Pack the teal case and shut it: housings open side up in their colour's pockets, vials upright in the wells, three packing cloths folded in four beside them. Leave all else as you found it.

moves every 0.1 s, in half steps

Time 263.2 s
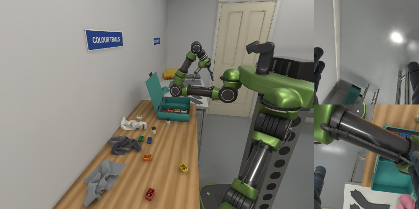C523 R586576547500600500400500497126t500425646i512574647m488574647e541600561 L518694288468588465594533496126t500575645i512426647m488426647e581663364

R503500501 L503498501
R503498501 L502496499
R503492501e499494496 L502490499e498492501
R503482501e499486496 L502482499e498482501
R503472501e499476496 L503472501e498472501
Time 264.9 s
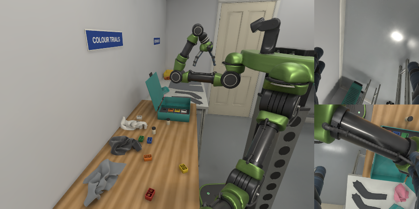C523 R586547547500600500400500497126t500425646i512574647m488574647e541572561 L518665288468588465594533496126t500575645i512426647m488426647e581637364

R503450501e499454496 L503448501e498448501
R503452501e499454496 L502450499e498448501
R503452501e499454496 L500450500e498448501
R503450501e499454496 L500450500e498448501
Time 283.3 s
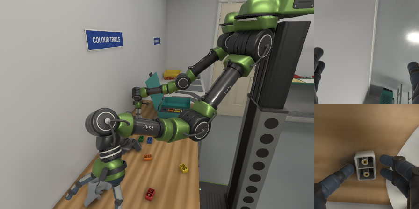C523 R463655553500600500497500400037t500472645i512527646m488527646e546575529 L454612328460588474590533473126t500575645i512426647m488426647e534581386

Rt500504501i500496501m500496501
Rt500504501i500496501m500496501
Rt500504500i500496500m500496500
Rt500505500i500494500m500494500
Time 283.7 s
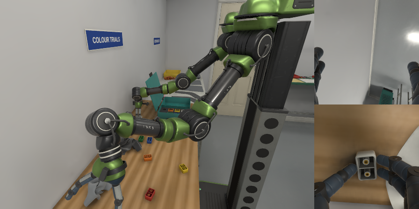C523 R463655553500600500497500400028t500477646i512522647m488522647e546575529 L454612328460588474590533473126t500575645i512426647m488426647e534581386

Rt500501500i500494500m500494500
Rt500503499i500498499m500498499
Rt500508497i500495498m500495498
Rt500514495i500493497m500493497
Rt500514495i500491497m500491497
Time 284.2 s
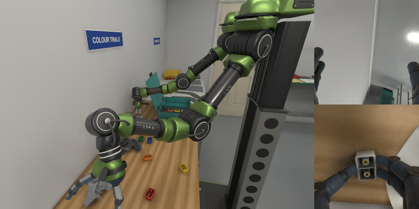C523 R463655553500600500497500400026t500478645i512521647m488521647e546575529 L454612328460588474590533473126t500575645i512426647m488426647e534581386

Ri500490497m500490497
hold
hold
R504480501
R505460496497498499500
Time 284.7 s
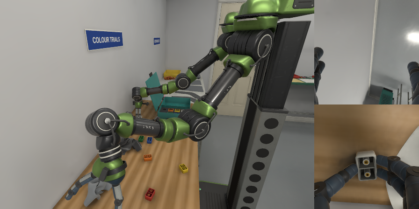C523 R463655553500600500497500400025t500479645i512521647m488521647e546575529 L454612328460588474590533473126t500575645i512426647m488426647e534581386

R507436483497494499500
R511424463497492499500
R518430438500486500500
R524444417500482500500
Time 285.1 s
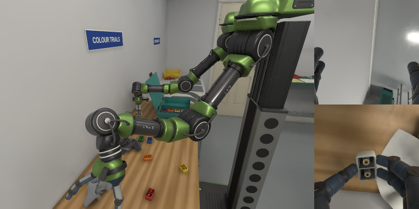C523 R464645549500600499500499400025t500479645i512521647m488521647e551580526 L454612328460588474590533473126t500575645i512426647m488426647e534581386

R537458411500476500500
R546466414499470498500
R558474431499464498500
R568480449499460498500
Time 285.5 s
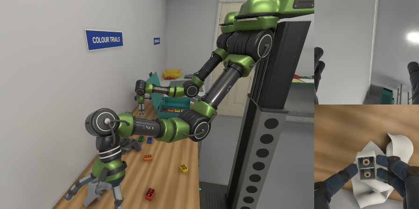C523 R471637533500600500518500402025t500479645i512521647m488521647e560588521 L454612328460588474590533473126t500575645i512426647m488426647e534581386

R576486463498458501500
R583488469498458501500
R583488471500458500500
R586488473500458500500
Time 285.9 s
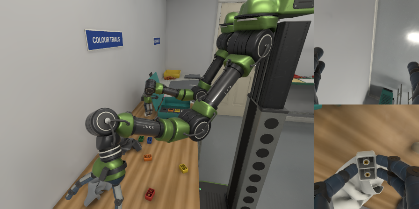C523 R482635527500600500539500408025t500479645i512521647m488521647e576596519 L454611328460588474590533473126t500575645i512426647m488426647e534581386

R589490476500458500500
R594492478500456500500
R600492483499458498500
R605494487499458498500
